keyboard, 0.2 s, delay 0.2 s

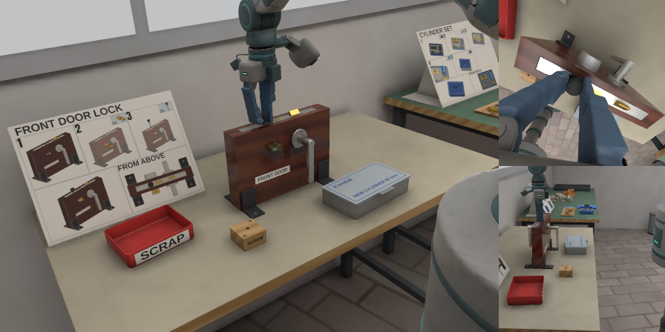R 14 375 1034, 0 100 -1, 70 0 71, 23. Camera 1379, -3 44 90, 100 7 0

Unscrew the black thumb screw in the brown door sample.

> a5 q26 x23
